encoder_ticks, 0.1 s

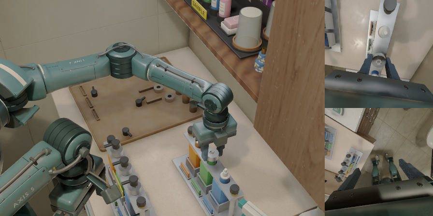R joints 119 15 -92 88 118 -96 74, 416 -9 353, 0 0 -100, 0 -100 0, 110. L joints 86 53 -85 67 87 -91 150, 548 407 151, -1 0 -100, 70 71 -1, 36. Torso joints 466. Base. Camera 750 -380 1063, -30 67 -67, 92 39 -2
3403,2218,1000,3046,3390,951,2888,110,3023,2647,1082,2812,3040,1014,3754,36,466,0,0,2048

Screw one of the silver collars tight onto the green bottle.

3402,2219,1000,3046,3390,951,2887,110,3031,2624,1071,2795,3025,992,3760,27,466,0,0,2048
